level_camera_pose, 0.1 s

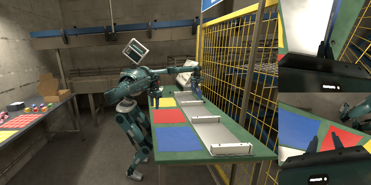R 82 404 929, -1 100 0, -51 -1 86, 46. L 548 444 1386, 0 100 6, 100 0 -2, 4. Base. Camera 559, -2 30 95, 100 7 0
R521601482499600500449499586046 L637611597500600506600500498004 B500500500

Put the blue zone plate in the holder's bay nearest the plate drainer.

L637611597500600506600500498000
